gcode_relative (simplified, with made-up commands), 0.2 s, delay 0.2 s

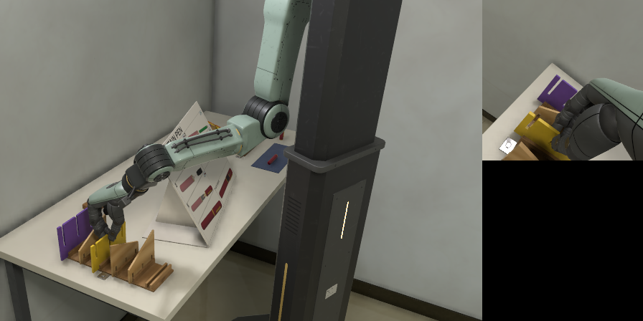R 193 458 86, 3 1 -100, 91 41 3, 0, tips 20 45 148, 30 65 150, 8 64 150, -14 49 77. Base. Camera -762 905 817, 66 -61 -45, -65 -75 6

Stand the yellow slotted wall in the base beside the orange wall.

G91 G1 X0.1 Y0.1 Z11.8
M100 (ring) 0.0 0.1 -2.7
